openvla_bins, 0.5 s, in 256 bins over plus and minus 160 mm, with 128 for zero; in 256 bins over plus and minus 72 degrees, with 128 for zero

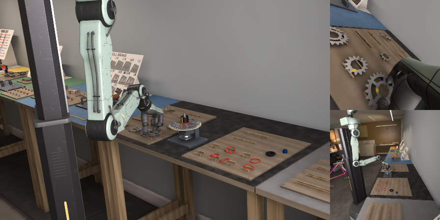R -61 107 1995, 7 96 29, 51 -28 81, 25, tips 22 25 130, 22 85 130, 8 54 78, -13 50 69. Base. Camera 691, -8 -95 -29

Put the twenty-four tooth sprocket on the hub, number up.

127 116 124 128 128 128 49 128 127 128 128 129 129 128 127 130 128 128 130 128 128 128
